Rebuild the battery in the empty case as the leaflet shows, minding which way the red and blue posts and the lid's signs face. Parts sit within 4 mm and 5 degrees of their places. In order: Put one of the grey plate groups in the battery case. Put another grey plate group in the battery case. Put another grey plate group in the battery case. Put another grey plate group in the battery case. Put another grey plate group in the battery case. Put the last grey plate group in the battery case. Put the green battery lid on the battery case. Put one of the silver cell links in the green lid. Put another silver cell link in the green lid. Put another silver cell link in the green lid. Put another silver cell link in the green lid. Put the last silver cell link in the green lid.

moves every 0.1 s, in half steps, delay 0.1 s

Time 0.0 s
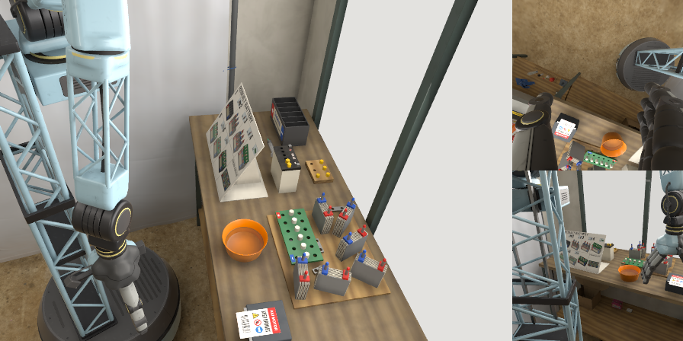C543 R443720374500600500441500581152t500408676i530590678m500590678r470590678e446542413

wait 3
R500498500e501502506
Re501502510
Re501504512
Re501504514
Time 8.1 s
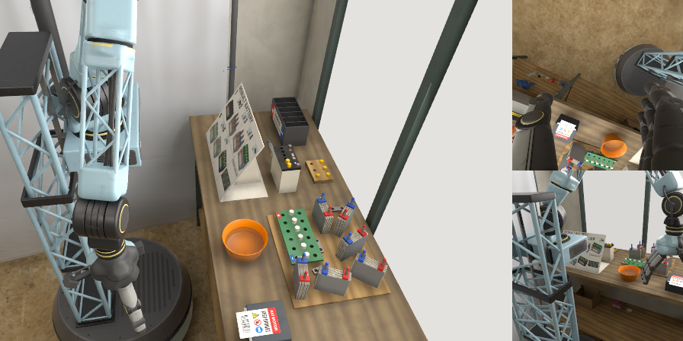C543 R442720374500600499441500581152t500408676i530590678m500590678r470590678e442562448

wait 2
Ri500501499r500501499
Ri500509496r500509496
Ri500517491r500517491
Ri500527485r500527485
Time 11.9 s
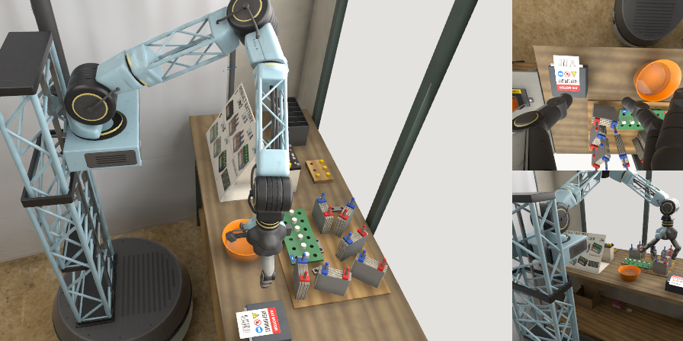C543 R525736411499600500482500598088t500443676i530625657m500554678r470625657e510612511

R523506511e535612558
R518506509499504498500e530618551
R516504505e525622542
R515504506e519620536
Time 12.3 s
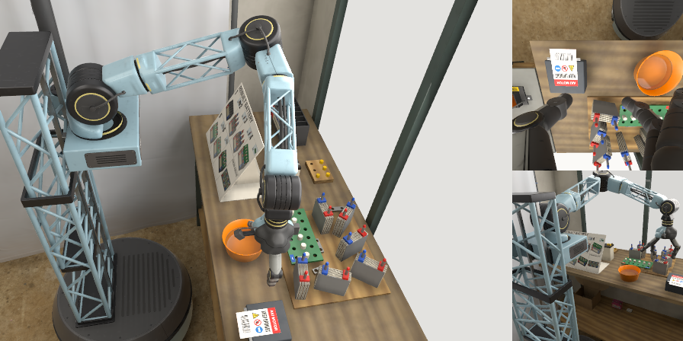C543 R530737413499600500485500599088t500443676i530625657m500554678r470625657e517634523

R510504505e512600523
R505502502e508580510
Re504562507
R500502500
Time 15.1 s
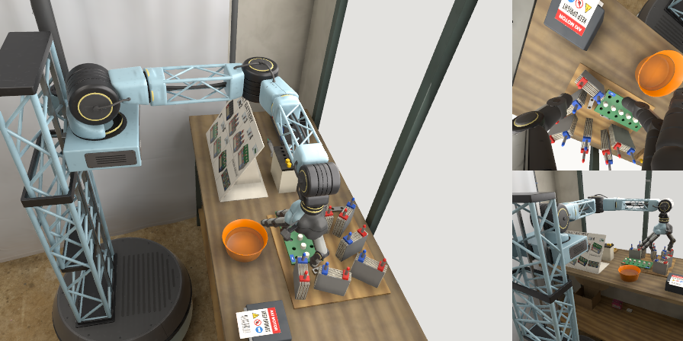C543 R556739429499600500430499572088t500443676i530625657m500554678r470625657e518670538

R592506560501428497500e494504515
R592506560501428497500e497504510
R594506559501428497500e498504505
R592506560501428497500e501504497
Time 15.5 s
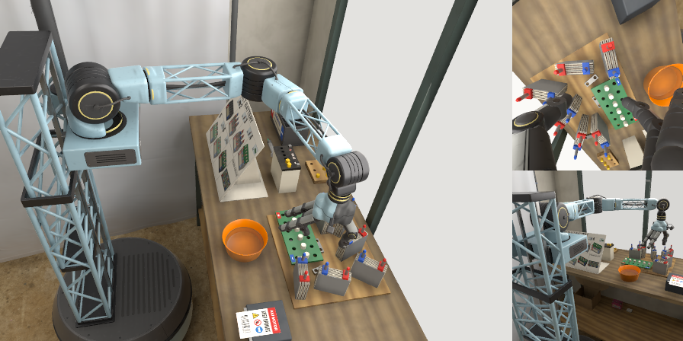C543 R576741442499600500403499526088t500443676i530625657m500554678r470625657e517670541

R592502559501430497500e501498496
R589508556501432497500e506502485
R585506551501436497500e506500481
R567512543501448497500e505506484
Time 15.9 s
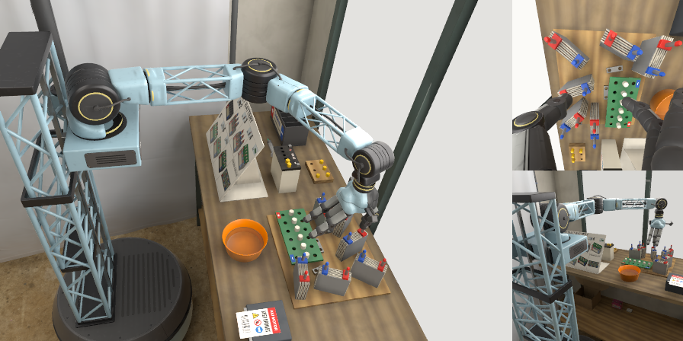C543 R595742454499600500404499474088t500443676i530625657m500554678r470625657e517671539

R549516532501462497500e502508489
R529518518501478497500
R513516506
R504510499501498497500
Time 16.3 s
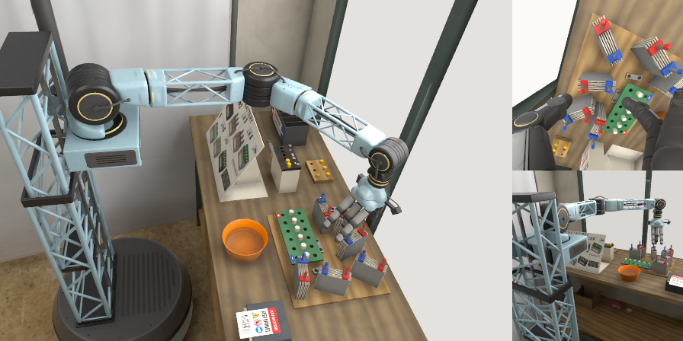C543 R607745462499600500416499446088t500443676i530625657m500554678r470625657e518673535

hold
hold
hold
hold
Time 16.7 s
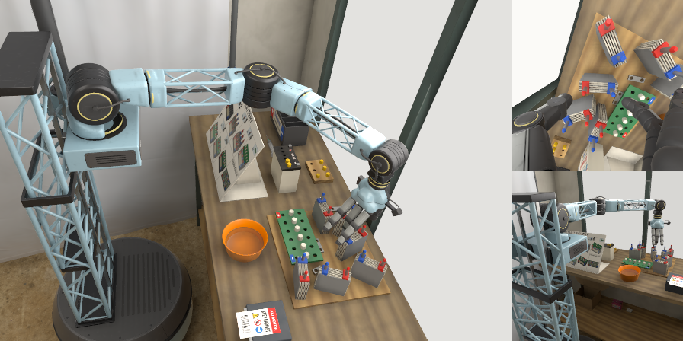C543 R607747462500600501416500445088t500443676i530625657m500554678r470625657e518673535

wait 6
R497506499
R495514498t500501500m500498500
R495522498t500499500m500499500
R495528498t500506500i500498501m500490500r500498501
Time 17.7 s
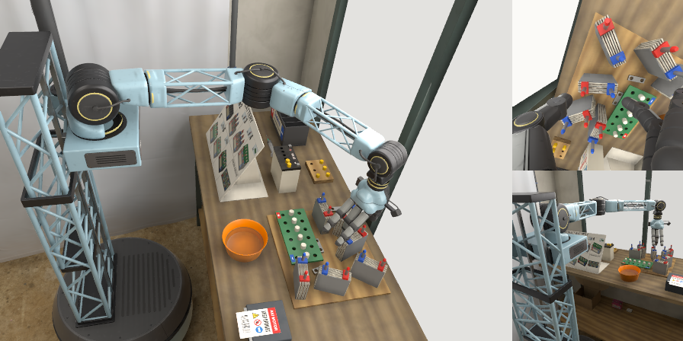C543 R607748461500600501416500445088t500443676i530625657m500554678r470625657e518674535

R497532499498502501500t500501500i500499500m500499500r500499500e497522503
R498532501i500501499m500499500r500501499e497526503
R500524500t500501500
R499514498t500502500
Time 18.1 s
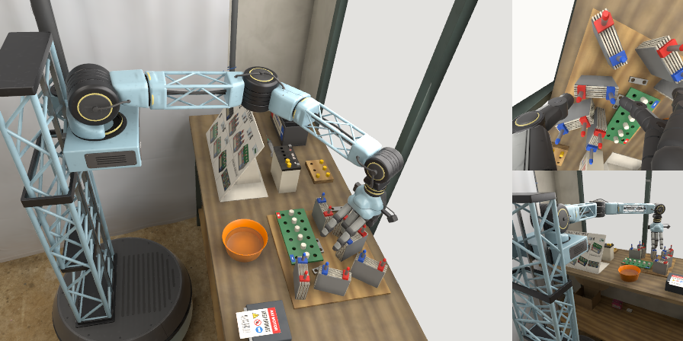C543 R606754461500600500416500446082t500445676i530624657m500550678r470624657e518678536

hold
hold
Rm500498500
Rt500504500m500495500
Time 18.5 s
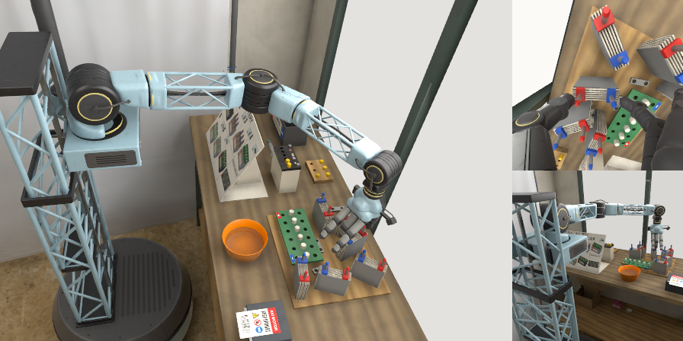C543 R606756461500600500416500446081t500446676i530625656m500550678r470625656e518678535

R500500500t500508500m500491500
Rt500511500m500489500
Rt500502500i500499501m500497500r500499501
Rt500509499i500495504m500487498r500495504
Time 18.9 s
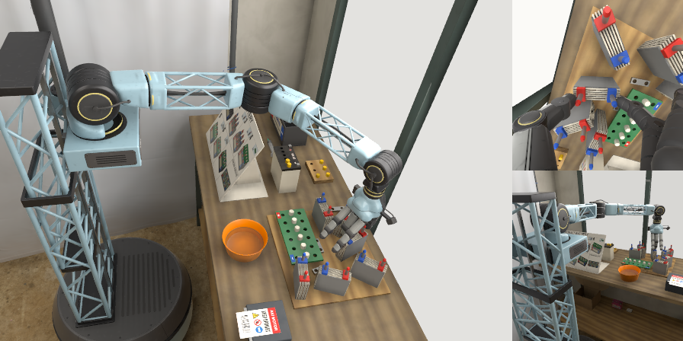C543 R606756461500600500416500446070t500450676i530625656m500544678r470625657e518678535

Rt500518496i500493506m500473493r500493506
Rt500525495i500493506m500465490r500493506
R498500501i500492506m500467490r500492506
Rt500528494i500492506m500463489r500492506
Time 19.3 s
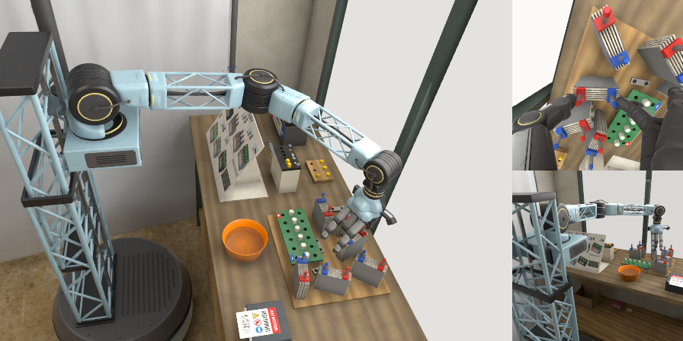C543 R606756461500600500416500446067t500451676i530618662m500542678r470618662e518678535

Ri500492506r500492506
Ri500492505r500492505
Ri500492505r500492505
Ri500492505r500492504
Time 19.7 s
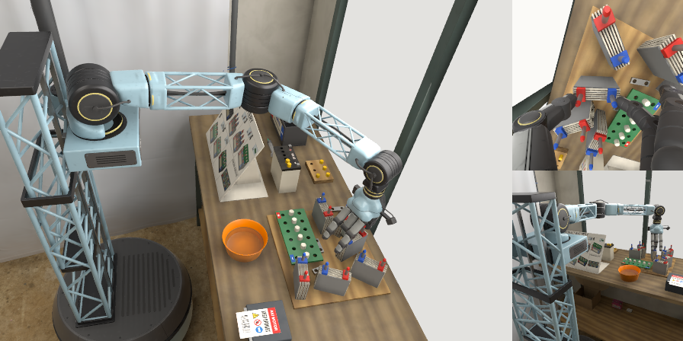C543 R606756461500600500416500446067t500452676i530608670m500542678r470608670e518679535

R498490501i500492504r500492504
R498480501r500493504
R499456504501498497500r500493503
R499430509501496497500i500496502m500462489e499468511
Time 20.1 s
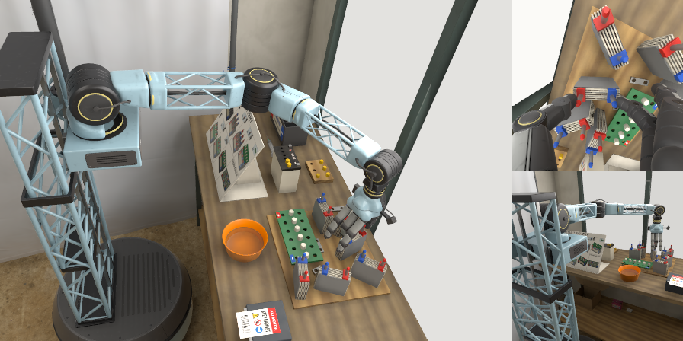C543 R606755461500600500416500446067t500452676i530599674m500542678r470599674e518678536

R495404516500492500500e496460518
R493386523500490500500e495444523
R492378532500486500500
R489382542500482500500e486442534
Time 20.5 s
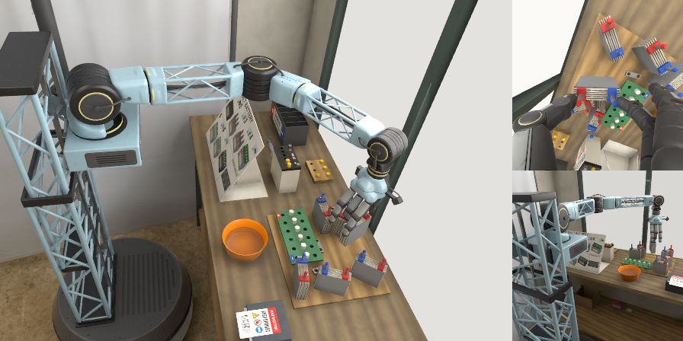C543 R605735465501600500419501441067t500452676i530596676m500542678r470595676e517669540

R484404558501476502500
R481426574501470502500
R475450593500464500500e464472574
R471468607500458500500e455486585
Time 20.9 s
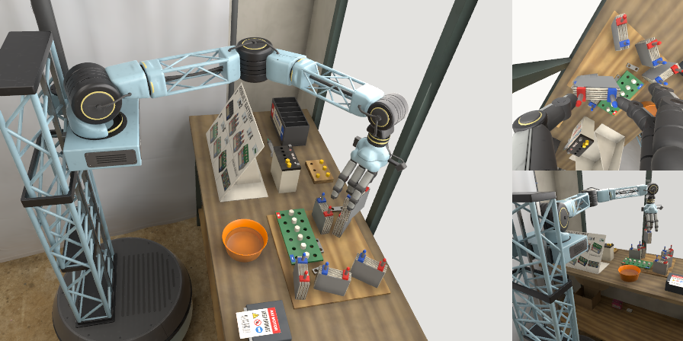C543 R601717478500600500432500427067t500452676i530596676m500543678r470595676e513658549

R468486618500452500500e452498588
R468490623501450502500e444494589
R464496624501450502500e440496586
R464496624501450502500e440498579
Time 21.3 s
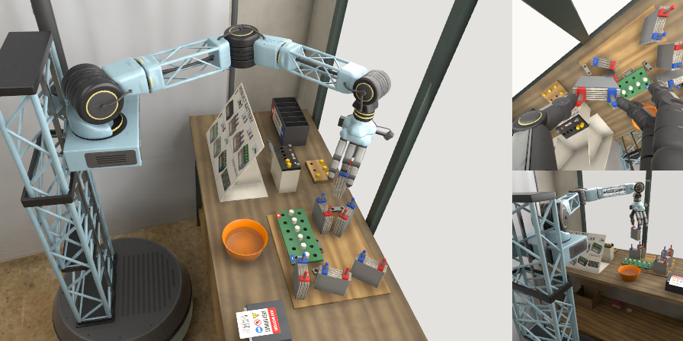C543 R595715503501600500461500408067t500452676i530595676m500543678r470595676e502657568

R464496624500448500500e439498576
R466498624500448500500e436498572
R466498624500450500500e438498566
R466500624501450502500e438500559
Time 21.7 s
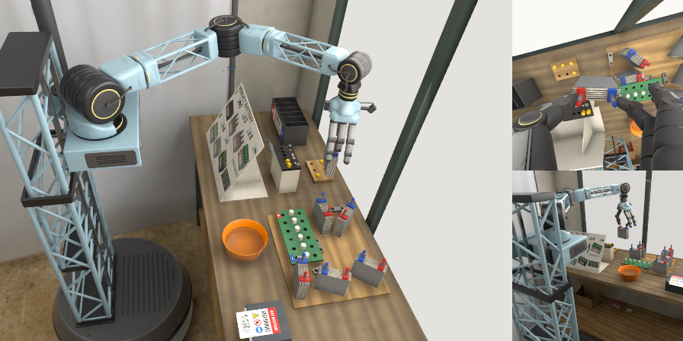C543 R588716530501600500499500400067t500452676i530595676m500543678r470595676e489657585

R466502624501450502500e436500555
R466500624500450500500e434500554
R464500624502450499500e436496549
R466500624502450499500e437500545
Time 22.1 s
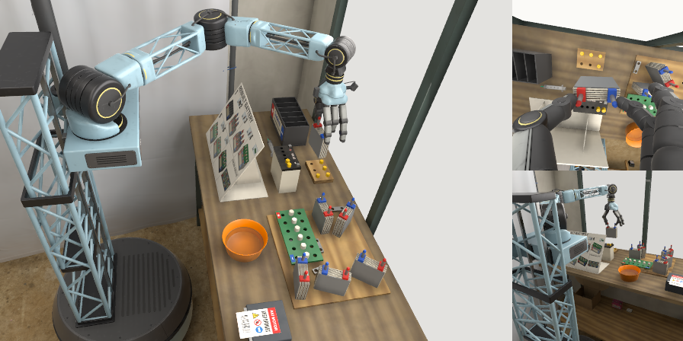C543 R581717556501600499535499406067t500452676i530595676m500543678r470595676e475658598

R466500624500450500500e440498540
R466500624500450500500e440496535
R466500624503450501500e449500530
R466500624503450501500e452502527
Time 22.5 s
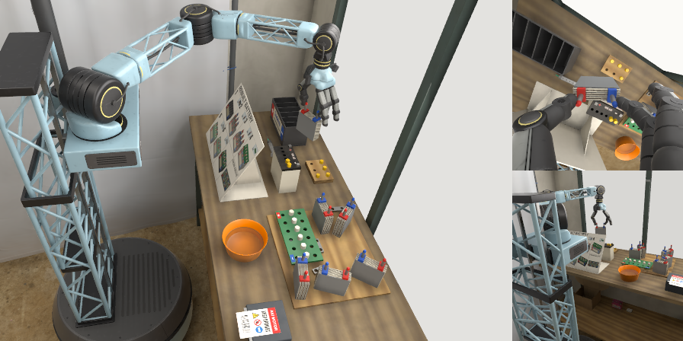C543 R573719583501600500567499426067t500452676i530595676m500543678r470595676e461658607

R466500624500450500500e451498525
R466502624500448500500e456502521
R466498624502448499500e460498518
R467500621502450499500e463498515
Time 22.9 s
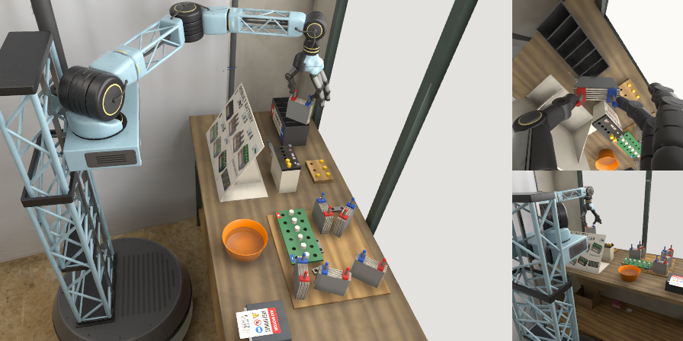C543 R566720609501600500590499456067t500453676i530595676m500543678r470595676e451660612

R467500621502450499500e472500512
R469498625500450500500e484500508
R473500619500452500500e491498503
R479502611502456499500e500500500
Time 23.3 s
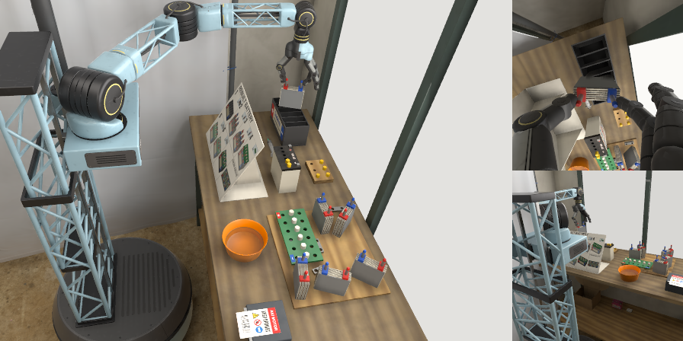C543 R560721635501600499600499492067t500452676i530595676m500543678r470595676e445660615

R488506595502462499500
R494510576502470499500
R500514549503480501500
R501514527503488501500
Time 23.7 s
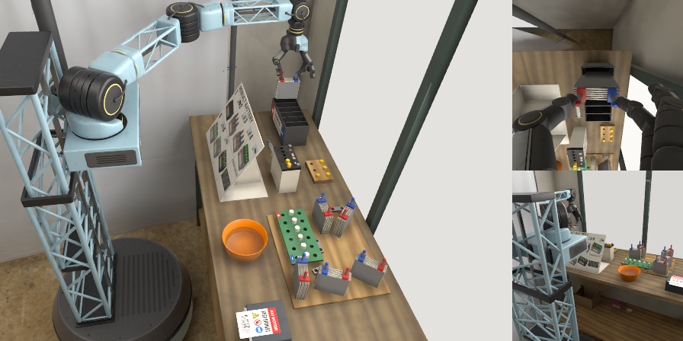C543 R557724655501600499598499518067t500453676i530595676m500543678r470595676e447661614

R501510510
R501506502
R501500497
R501496497502500499500
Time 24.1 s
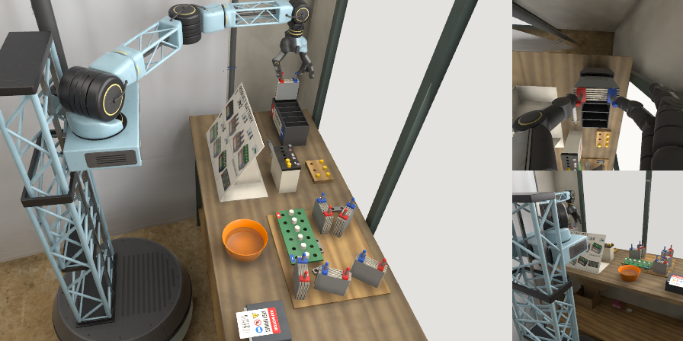C543 R557727658501600500598499521067t500453676i530595676m500543678r470595676e450662613

hold
hold
hold
R499494498
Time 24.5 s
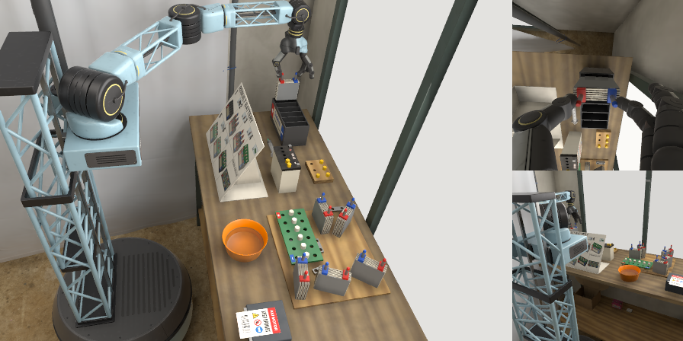C543 R557728657501600501598499521067t500453676i530595676m500543678r470595676e449662613

hold
hold
hold
hold
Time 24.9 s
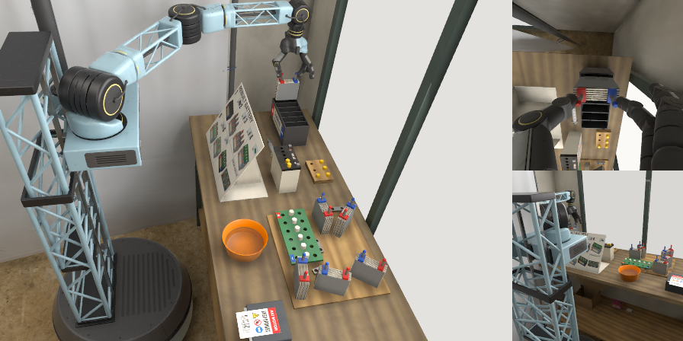C543 R557728657501600501598499521067t500453676i530595676m500543678r470595676e449662613

R499492498
hold
hold
hold
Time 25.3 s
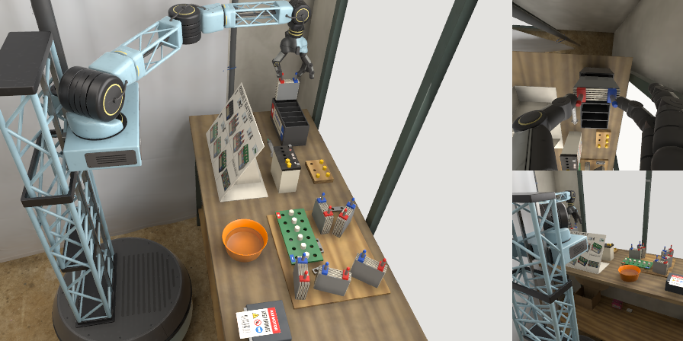C543 R557727657501600501598499521067t500453676i530595676m500543678r470595676e449662613

R500496500
R501498502500502500500
R501502504e501512497
R499506504
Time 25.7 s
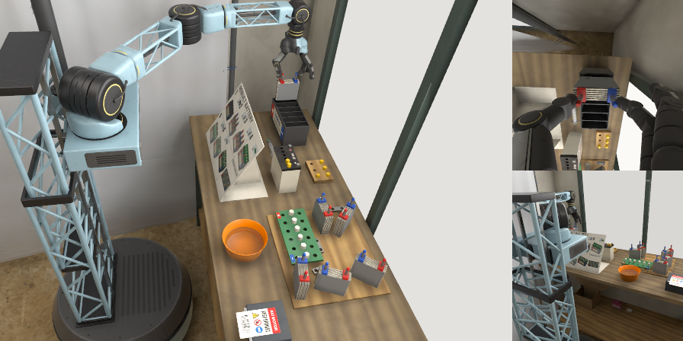C543 R558728658501600501598499521067t500453676i530595676m500543678r470595676e450662613

R499510503
R500512500
R501522497
R499536498
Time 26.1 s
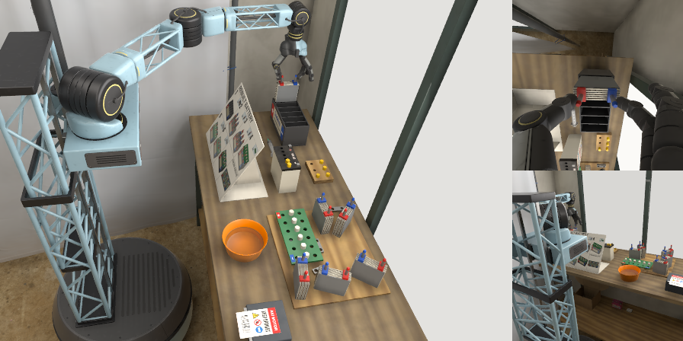C543 R558732658501600501598499521067t500453676i530595676m500543678r470595676e450665613

R499552498
R499562498e497540499
R499562498
R499558498
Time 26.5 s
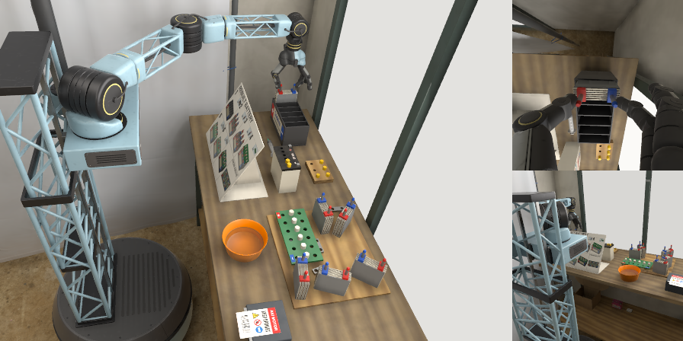C543 R558744658501600500598499521067t500453676i530595676m500543678r470595676e450671613

R499546498
R499532498
R499518498
R499514498t500520497i500499500m500470492
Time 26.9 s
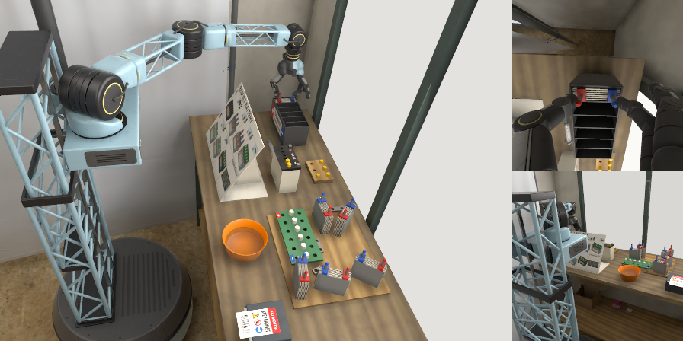C543 R558755658501600501598499521067t500453676i530595676m500543678r470595676e451676612

R499506498t500507499m500489498
Rt500499500i500501500m500500501
Ri500501500m500501500
Rt500499500
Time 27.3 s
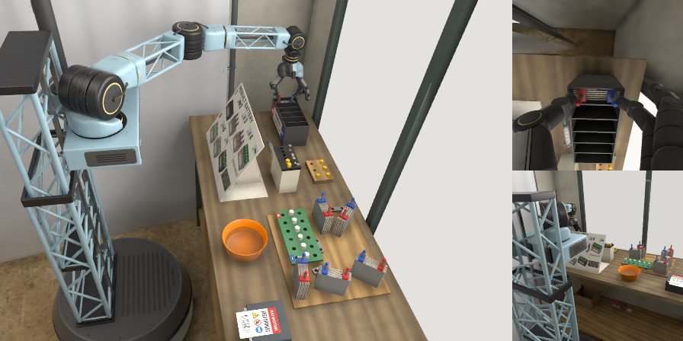C543 R558757658501600501598499521070t500451676i530596676m500545679r470595676e451677612

Rm500500499
Rt500497500m500502500
Rt500493500i500509495m500508500r500510495
Rt500492500i500517490m500510500r500516491
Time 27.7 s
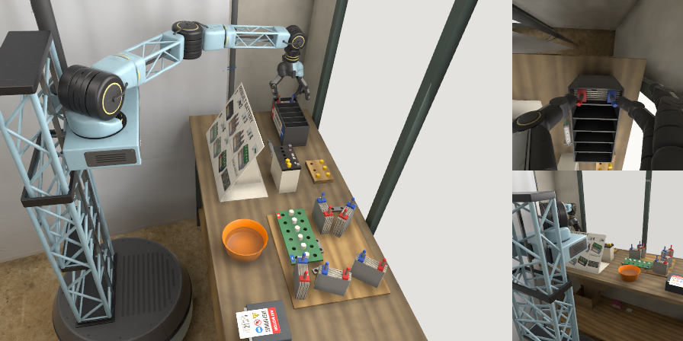C543 R558756658501600501598499521073t500450676i530596676m500546678r470595676e451677612

Rt500494500i500518489m500507500r500517490
Rt500497500i500516489r500515490
Ri500513490r500511492
Ri500510492r500509494
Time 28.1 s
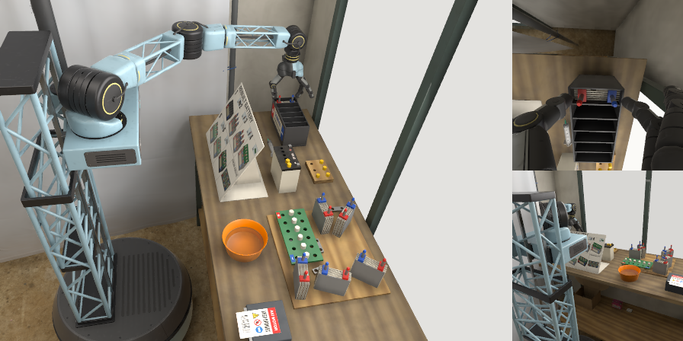C543 R558756658501600501598499521088t500442676i530616664m500554678r470615664e451677612

Rr500506495
Rr500505496
R500492500
R500478500i500501499
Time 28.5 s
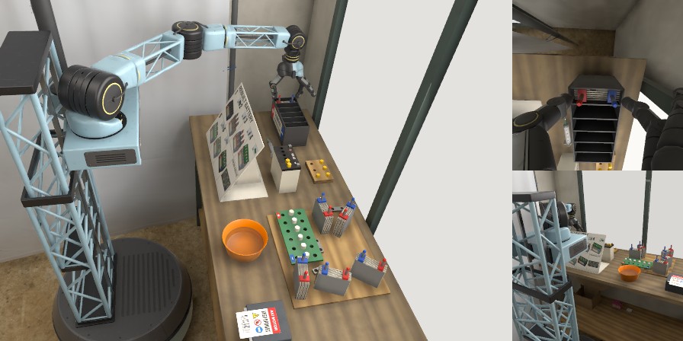C543 R558756658501600501598499521088t500443676i530624658m500554678r470623658e451677612

R499462490500498500500
R499450473500494500500
R502450449500488500500e474476511
R503462421500478500500e470484512
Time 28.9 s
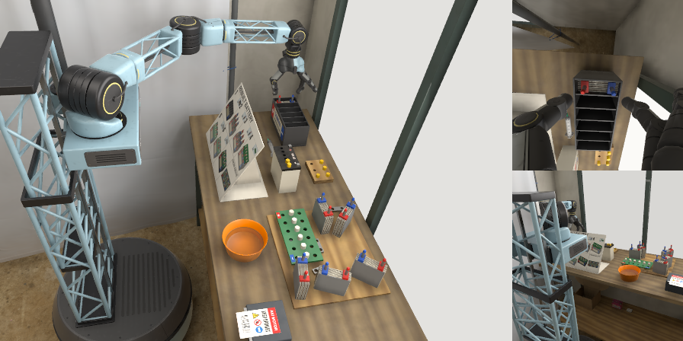C543 R558748655501600501597498524088t500443676i530625657m500554678r470625657e449673613

R506478399498472501500e478490510
R513486382498468501500e487494505
R519494375498466501500e502502499
R523496374498466501500e509500495
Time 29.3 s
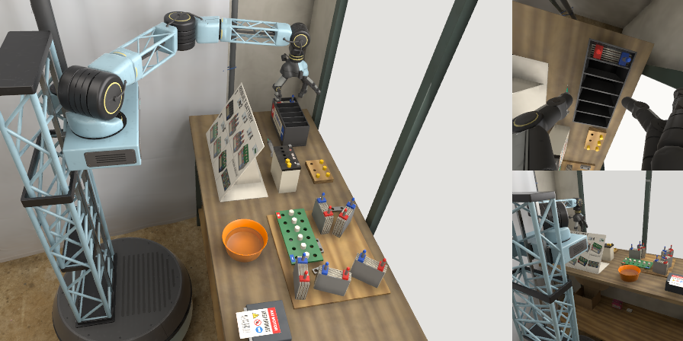C543 R559743633501600502590498543088t500443676i530625657m500554678r470625657e444670616

R523496374498466501500e521500493
R523494374498466501500e524502490
R523496374496466501500e533500487
R525492375498466501500e538496483
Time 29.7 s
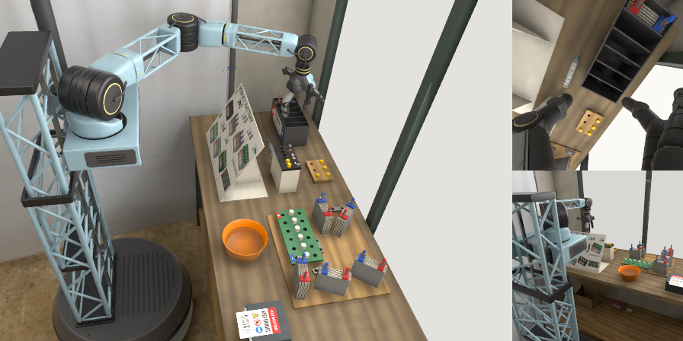C543 R564742607501600502576498565088t500443676i530625657m500554678r470624657e447670614

R523496374498464501500e540502482
R525494375497464499500e543500477
R521500377498466501500e549506475
R523496376498466501500e551500470
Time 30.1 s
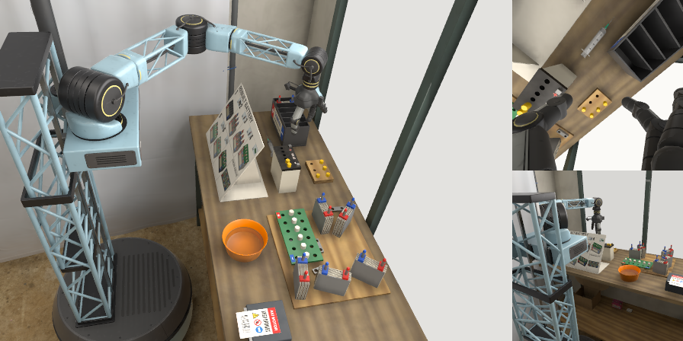C543 R569741580501600501557498582088t500443676i530625657m500554678r470624657e455670611

R523504374498466501500e555508469
R525500375497466499500e557502464
R521504375498466501500e559504461
R523496376498466501500e563498455
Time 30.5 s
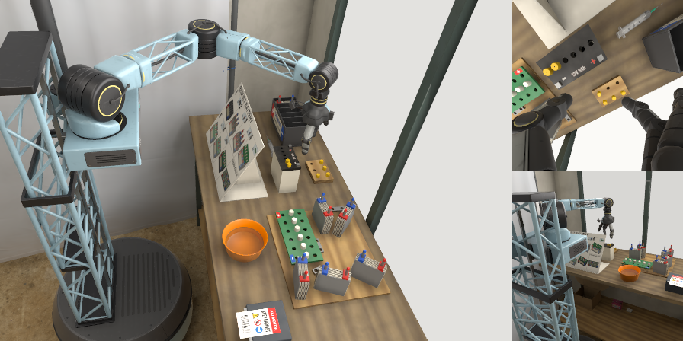C543 R574742554501600501534499594088t500443676i530625657m500554678r470624657e467670604

R521502377500466500500e564510451
R523498376499466498500e566504446
R523504374498466501500e565508442
R523504376498466501500e565506438
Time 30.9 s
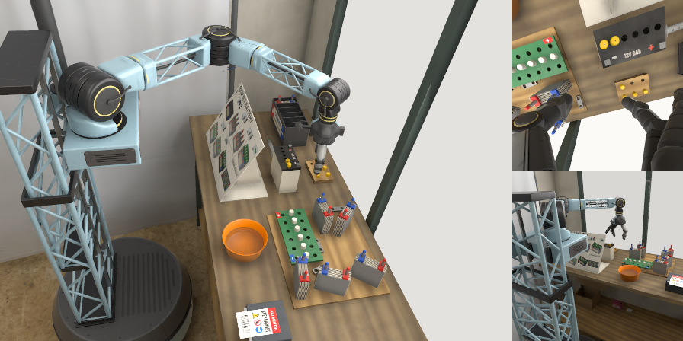C543 R579742527500600501509499600088t500443676i530625657m500554678r470624657e481670593

R523500380500466500500e564504434
R520500384499468498500e557504436
R518504397499472498500e550506441
R515514421500478500500e536510452
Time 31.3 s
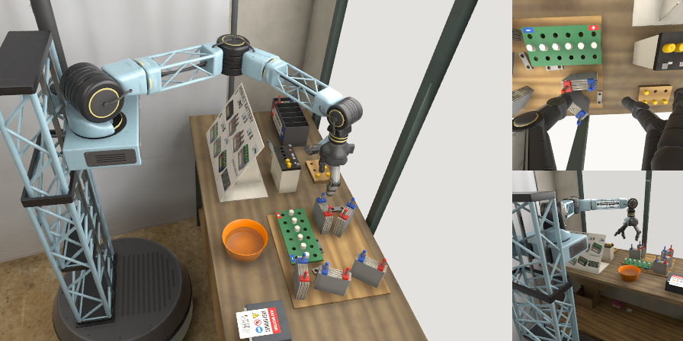C543 R583742502500600501485500599088t500443676i530625657m500554678r470624657e494671579

R510520448498486501500
R506516473497492499500
R499514490
hold
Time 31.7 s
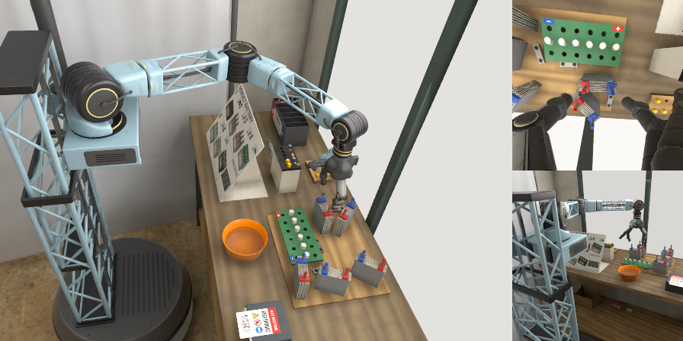C543 R585746492500600500475500597088t500443676i530625657m500554678r470624657e500673571

hold
hold
R500500500
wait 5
R501500502
hold
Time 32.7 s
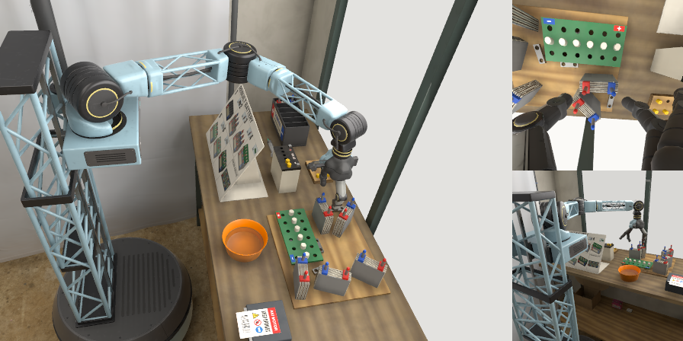C543 R585746492500600500475500597088t500443676i530625657m500554678r470624657e500674572

hold
hold
R501506502
R501514504t500501500m500499500e500516500
R501524504
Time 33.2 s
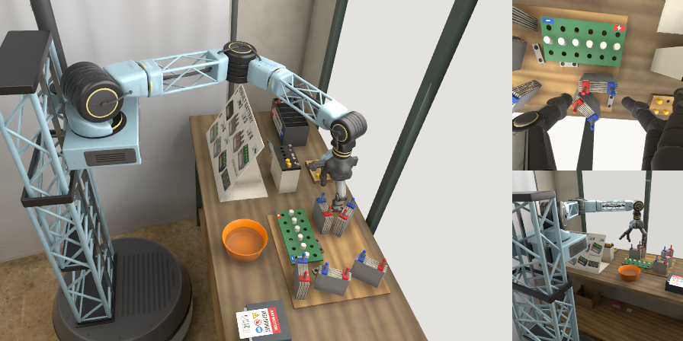C543 R585747493500600500475500597088t500443676i530625657m500554678r470624657e500674572

R501530504t500507500i500497502m500490499r500498502
R501530504t500501500i500500501m500499500r500501500
R499530503t500502500m500497500
R498524501i500502499m500502500e501516497
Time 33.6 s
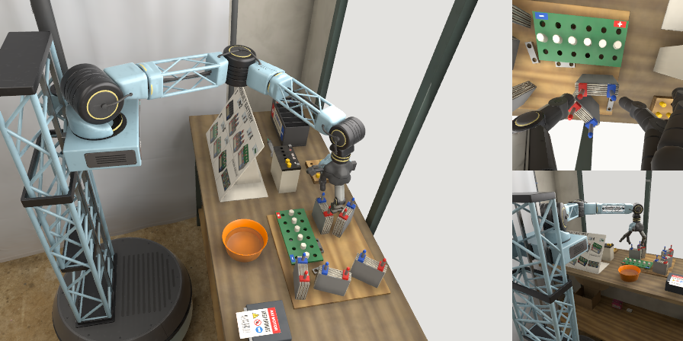C543 R585753494500600500475500597080t500446676i530624658m500550678r470625657e500677572

R499516498500498500500
R499508498
hold
hold
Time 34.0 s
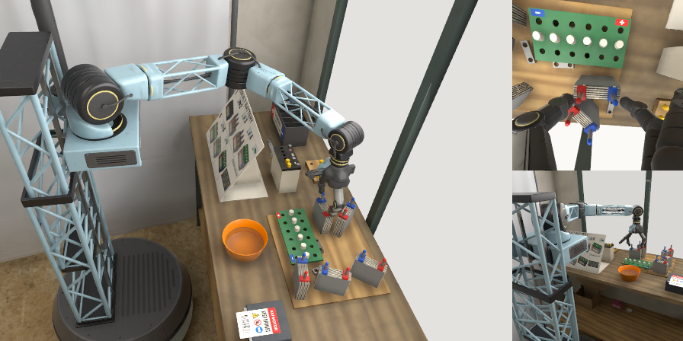C543 R585756493500600500474500597081t500446676i530625657m500551678r470624658e500680571

Rt500503500m500496500
Rt500507500m500493500
Rt500510500m500490500
Rt500511500m500495500
Rt500501500m500499500
